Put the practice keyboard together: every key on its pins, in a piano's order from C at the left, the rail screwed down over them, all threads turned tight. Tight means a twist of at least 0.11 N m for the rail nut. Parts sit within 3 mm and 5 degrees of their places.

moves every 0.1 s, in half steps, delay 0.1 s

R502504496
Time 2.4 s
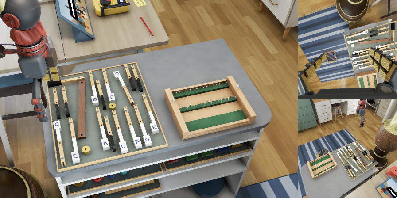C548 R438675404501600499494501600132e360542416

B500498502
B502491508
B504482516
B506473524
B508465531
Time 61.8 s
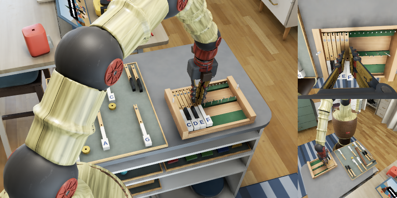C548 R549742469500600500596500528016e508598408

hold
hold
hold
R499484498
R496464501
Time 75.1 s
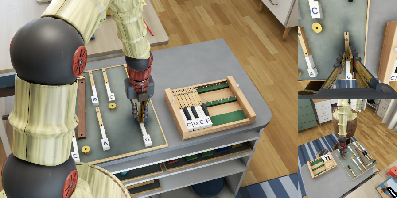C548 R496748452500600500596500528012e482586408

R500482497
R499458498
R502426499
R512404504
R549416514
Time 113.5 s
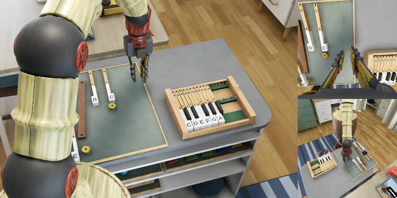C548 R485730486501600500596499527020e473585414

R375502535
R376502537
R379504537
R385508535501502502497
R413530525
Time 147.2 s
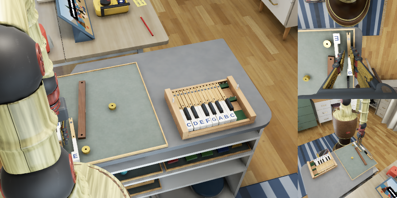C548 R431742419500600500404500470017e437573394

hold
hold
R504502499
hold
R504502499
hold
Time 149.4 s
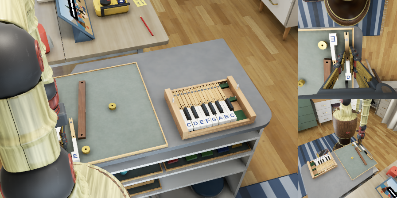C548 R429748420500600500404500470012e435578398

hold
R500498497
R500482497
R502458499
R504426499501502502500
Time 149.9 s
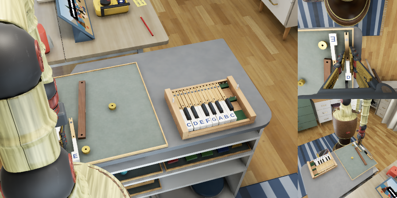C548 R429744420500600500404500470012e436575395

R514406502500508500500
R550418516500528500500
R586448532497552500500
R612478543497568500500
R622496548499574498500
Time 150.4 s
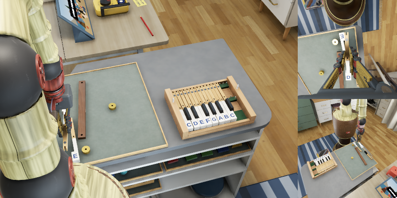C548 R442726424499600500400499497012e450562387

R626502545500576497500
R625502544500576497500
R623502542500576497500
R625502544500574497500
R626502545500574497500
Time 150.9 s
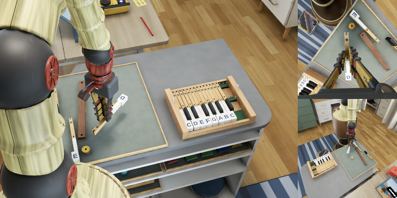C548 R478726438499600500426499567012e469565392

R624504547498576497500
R624504547498576497500
R624504547500576497500
R626502545500576497500
R626502545500576497500
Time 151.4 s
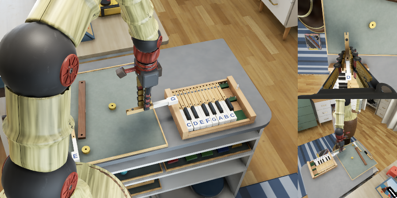C548 R512726451499600500487500599012e487572397

R624502547500576497500
R621504546500574497500
R621502546500574497500
R621502546500576497500
R621502546500576497500
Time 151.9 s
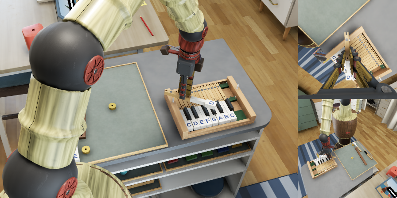C548 R545726463499600500554501584012e504584401

R621502546500574497500
R619502546500572497500
R611504541500568497500
R586520532502554499500
R561536520502538499500
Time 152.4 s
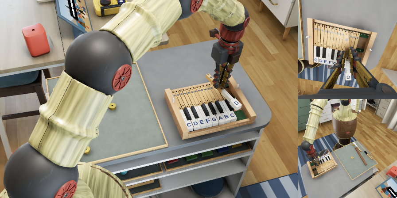C548 R573727474499600499591501540012e519603406

R531546510500520497500
R510544503502508496500
R499528498
hold
hold
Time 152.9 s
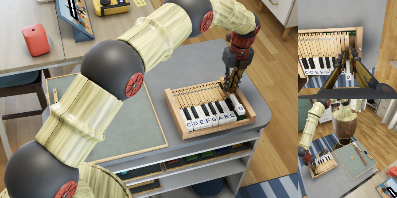C548 R579736476500600500596500528012e522611408

hold
hold
hold
R496500498
R493498497
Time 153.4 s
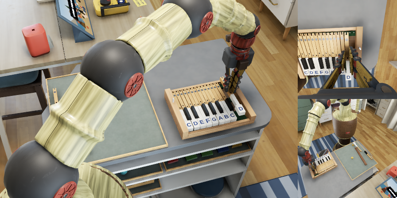C548 R579736476500600500596500528012e522611408

hold
hold
hold
R499504498
R499508498500498500500
R499510498
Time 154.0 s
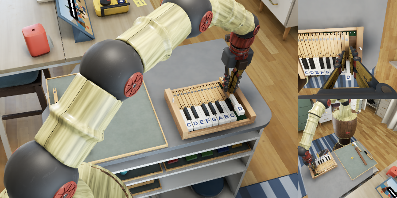C548 R579737476500600500596500528012e522611408

R499510498
R498512497
R498512497
R499510498
R497508500
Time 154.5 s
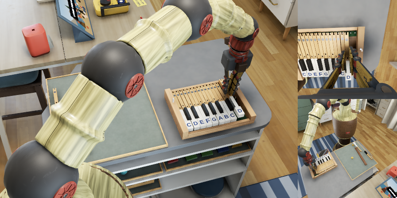C548 R579739476500600500596500529012e522614408

R496510498
R498514497502500499510
R499512498500500500505
R499504498
hold
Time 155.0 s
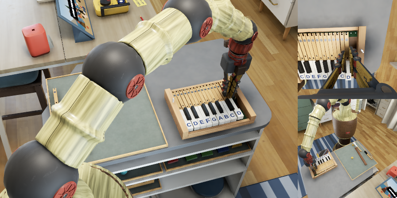C548 R579742477500600500596500529015e523616409

hold
hold
hold
hold
R498480497
R495460496502498499500
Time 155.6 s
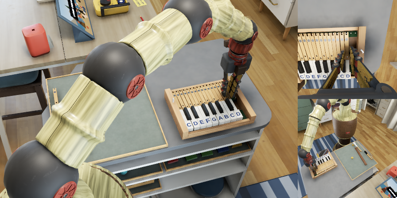C548 R579741476500600500596500529017e522614409

R476440490502486499500
R449438477500468500500
R417458466500448500500
R391484455500430500500
R380502448498422501500
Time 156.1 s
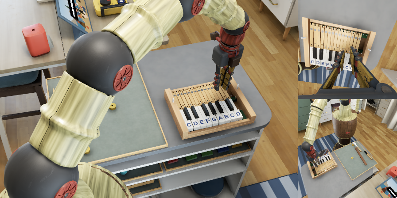C548 R562729470501600501579499561017e513594404

R381500450498422501500
R381502450498422501500
R381500450498420501500
R381500450498420501500
R381500450498422501500
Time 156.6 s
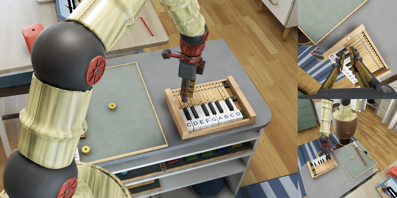C548 R531729457501600501517499599017e497580399

R380500448500422503500
R381500450500422503500
R381502450498422501500
R381502450498422501500
R381502450500422503500
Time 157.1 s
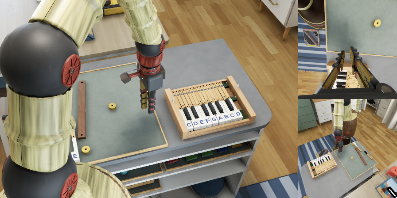C548 R495729443501600500440500580017e480570395

R381500450500422503500
R381500450498422501500
R382500452501422502500
R382502452500420503500
R385502452500422503500
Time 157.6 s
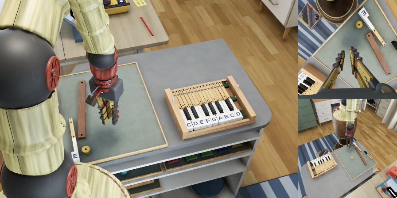C548 R466729431501600501404501526017e461565390

R390504453500426503500
R400510456500432503500
R427532471500450503500
R456556483500470503500
R483560493
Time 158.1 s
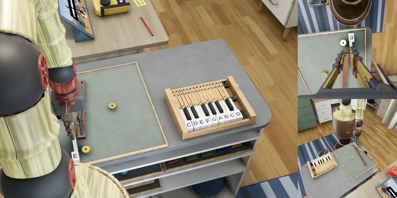C548 R443735422501600501403501474017e447568391

R496548498500498503500
R502528499
R500510497500500500500
hold
hold
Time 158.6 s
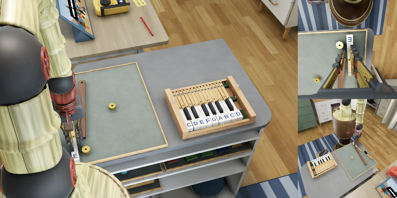C548 R442742421500600500404500472017e446573395

R494510499
R489520498
R492526499
R499524498
R503518498
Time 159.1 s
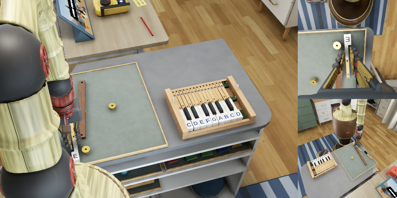C548 R441747421500600500404500472017e444577398

R502508499501500502483
R502502499
hold
hold
hold
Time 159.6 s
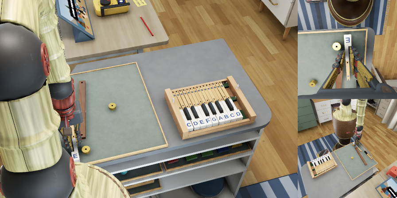C548 R441748421500600500404500472013e444578399

hold
hold
hold
R502498499
R502484499
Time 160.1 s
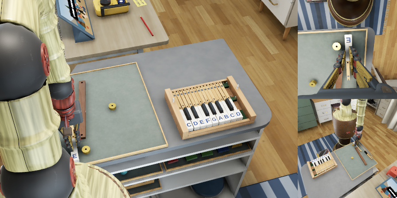C548 R441747421500600500404500472012e444578399

R502464499
R502434499
R510412497
R541416510
R577440521497500500500
